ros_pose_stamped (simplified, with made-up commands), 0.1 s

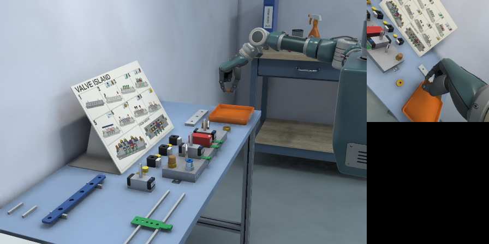R 554 -523 160, 8 -6 -99, 91 40 5, 3, tips 16 34 124, 16 61 126, 7 44 66, -10 42 59, -22 41 53. Base. Camera 51 859 556, 42 -84 -34, -89 -45 -1
pose: {position: {x: 0.5544, y: -0.5233, z: 0.1597}, orientation: {x: 0.546, y: 0.836, z: -0.004, w: 0.051}}
gripper: {position: 0.0033}
thumb: {thumb_x: 0.0160, thumb_y: 0.0340, thumb_z: 0.1245}
index: {index_x: 0.0155, index_y: 0.0608, index_z: 0.1256}
middle: {middle_x: 0.0067, middle_y: 0.0439, middle_z: 0.0664}
ring: {ring_x: -0.0102, ring_y: 0.0418, ring_z: 0.0587}
little: {little_x: -0.0219, little_y: 0.0412, little_z: 0.0533}
base: {forward: 0.0000, left: 0.0000, turn_left: 0.000}

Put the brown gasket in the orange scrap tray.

pose: {position: {x: 0.5685, y: -0.5782, z: 0.1554}, orientation: {x: 0.627, y: 0.778, z: -0.011, w: 0.034}}
gripper: {position: 0.0000}
thumb: {thumb_x: 0.0168, thumb_y: 0.0408, thumb_z: 0.1225}
index: {index_x: 0.0165, index_y: 0.0543, index_z: 0.1233}
middle: {middle_x: 0.0066, middle_y: 0.0438, middle_z: 0.0668}
ring: {ring_x: -0.0103, ring_y: 0.0420, ring_z: 0.0585}
little: {little_x: -0.0214, little_y: 0.0412, little_z: 0.0532}
base: {forward: 0.0000, left: -0.0001, turn_left: 0.000}
